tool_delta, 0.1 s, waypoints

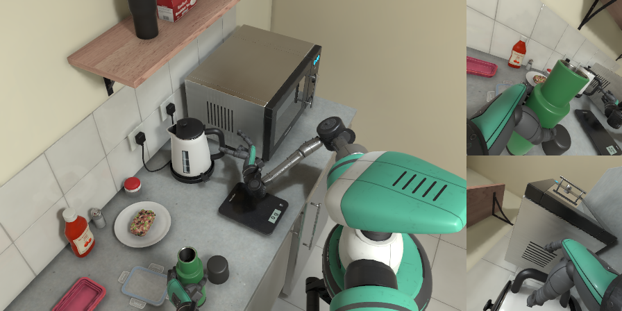R -14 1115 1159, -79 -16 59, 58 6 81, 96, tips 15 -12 123, 23 104 125, 6 107 125, -10 40 67, -21 39 61. L -125 1142 632, 39 42 82, 90 2 -44, 57, tips 15 -11 124, 21 -81 125, 4 -85 125, -13 -88 121, -27 -86 109. Camera 1280, 0 72 70, 100 1 0

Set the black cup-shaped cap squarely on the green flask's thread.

R529468495513514497500t500499500i500501500m500500500r500500500l500500500 L500500500500500500485t502455488i500524496m500517496r500508500l500502501
